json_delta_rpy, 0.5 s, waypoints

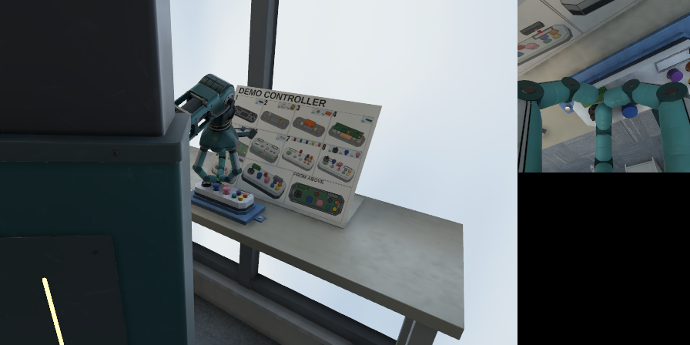R 315 -158 49, 0 0 -100, -99 16 0, 9, tips 0 -15 137, 8 5 135, -12 7 137. Base. Camera -400 -141 376, 91 -15 -38, -14 -99 6

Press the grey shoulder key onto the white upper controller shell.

{"arm": {"position": {"x": 24.7, "y": 56.1, "z": 19.7}, "rotation": {"roll": -0.1, "pitch": -0.1, "yaw": 9.8}, "grip": 0.14, "thumb": {"thumb_x": 0.0, "thumb_y": -4.2, "thumb_z": -0.1}, "index": {"index_x": 7.6, "index_y": 4.9, "index_z": 1.2}, "middle": {"middle_x": -4.4, "middle_y": 2.7, "middle_z": -0.1}}, "base": {"forward": 0.0, "left": 0.1, "turn_left": 0.0}}
